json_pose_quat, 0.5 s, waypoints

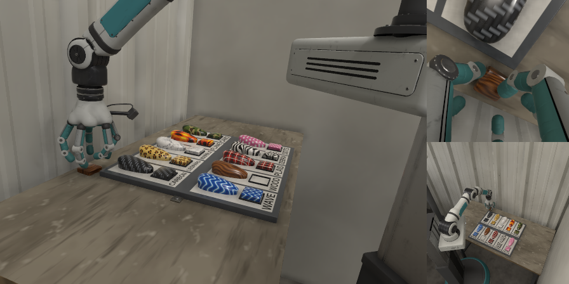R 410 585 45, 0 0 -100, -53 85 0, 68, tips 0 -37 147, 13 -4 135, 23 32 147, -30 41 147, -50 -16 146. Base. Camera -316 494 330, 91 -28 -31, -27 -96 9
{"arm": {"position": [0.410, 0.585, 0.045], "rotation": [0.003, 0.276, -0.961, 0.000], "gripper": 0.068, "thumb": [0.000, -0.037, 0.147], "index": [0.013, -0.004, 0.135], "middle": [0.023, 0.032, 0.147], "ring": [-0.030, 0.041, 0.147], "little": [-0.050, -0.016, 0.146]}, "base": [0.000, 0.000, 0.000]}

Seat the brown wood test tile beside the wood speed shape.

{"arm": {"position": [0.411, 0.587, 0.031], "rotation": [0.004, 0.272, -0.962, 0.000], "index": [0.001, 0.000, 0.125], "little": [-0.049, -0.016, 0.146]}}
